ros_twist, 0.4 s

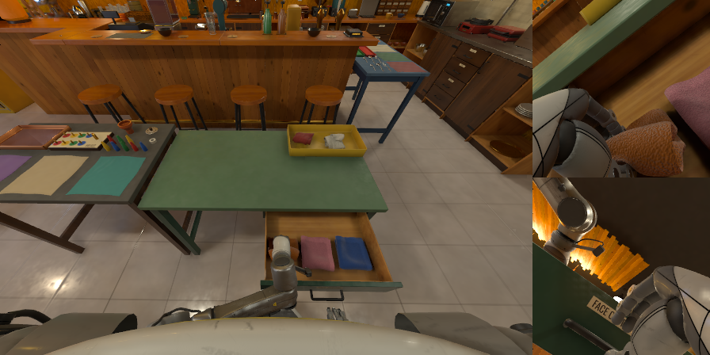R 159 -235 697, 95 0 -33, 33 0 95, 30, tips 15 28 134, 25 74 135, 6 74 135, -11 75 131. L 387 -75 705, 10 0 -99, -99 1 -10, 15, tips 16 -36 134, 25 -68 135, 6 -68 135, -12 -66 132. Base. Head 0 50. Camera 128 -2 1515, 64 0 -77, 0 -100 0

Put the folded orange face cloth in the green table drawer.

right_twist: {linear: {x: 0.000, y: 0.000, z: 0.000}, angular: {x: 0.00, y: 0.00, z: 0.00}}
right_gripper: {position: 0.030}
right_thumb: {thumb_x: 0.000, thumb_y: 0.000, thumb_z: 0.000}
right_index: {index_x: 0.000, index_y: 0.000, index_z: 0.000}
right_middle: {middle_x: 0.000, middle_y: 0.000, middle_z: 0.000}
right_ring: {ring_x: 0.000, ring_y: 0.000, ring_z: 0.000}
left_twist: {linear: {x: -0.006, y: 0.001, z: -0.002}, angular: {x: 0.00, y: 0.09, z: 0.00}}
left_gripper: {position: 0.029}
left_thumb: {thumb_x: -0.004, thumb_y: 0.027, thumb_z: 0.001}
left_index: {index_x: -0.002, index_y: -0.018, index_z: -0.001}
left_middle: {middle_x: 0.000, middle_y: -0.018, middle_z: 0.002}
left_ring: {ring_x: 0.000, ring_y: -0.017, ring_z: 0.000}
cmd_vel: {linear: {x: 0.000, y: 0.000}, angular: {z: 0.000}}
head: {pan: 0.00, tilt: 0.00}
